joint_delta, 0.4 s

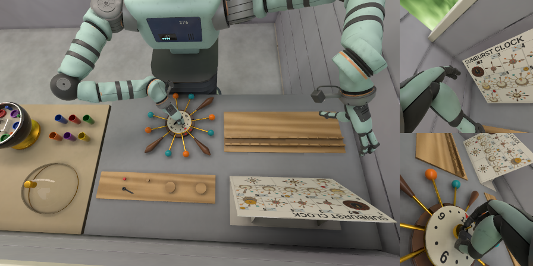R joints 85 44 -101 131 42 -71 104, 358 -16 787, 0 0 -100, 73 69 0, 4, tips 15 27 90, 15 50 92, 6 37 55. L joints 139 98 -119 97 -124 86 -144, 531 478 1101, 0 0 -100, -80 -61 0, 81, tips 13 28 92, 18 -107 92, 4 -108 93. Torso joints 198. Base. Camera 731 146 1619, -35 -7 -93, -4 100 -6

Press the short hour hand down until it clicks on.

R500501500500500501499505t500497500i500504500m500500499 L499500500500500499500500t500500500i500500500m500500500 B500500500
